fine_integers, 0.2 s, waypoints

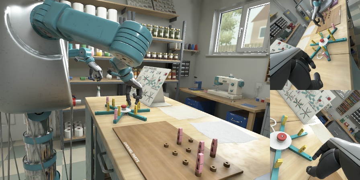R 390 -244 103, -3 0 -100, 100 -3 -3, 12, tips 16 27 124, 15 66 125, 6 43 74. L 377 164 153, 0 0 -100, -50 87 0, 6, tips 17 -31 107, 18 -62 108, 6 -44 74. Base. Camera -95 -855 316, 62 76 -19, 78 -62 5
39046,-24384,10333,-22359,-21691,315,1238,1561,2742,12410,1496,6621,12531,640,4339,7409,37704,16369,15333,8108,-30306,-13,641,1709,-3149,10671,1804,-6229,10774,639,-4350,7366,0,0,0

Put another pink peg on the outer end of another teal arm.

38951,-35785,10333,-22921,-21090,320,1372,1613,2761,12405,1458,6682,12564,609,4404,7441,37752,16300,15394,8054,-30332,-43,694,1711,-3134,10576,1802,-6221,10766,638,-4357,7286,-8,3,2
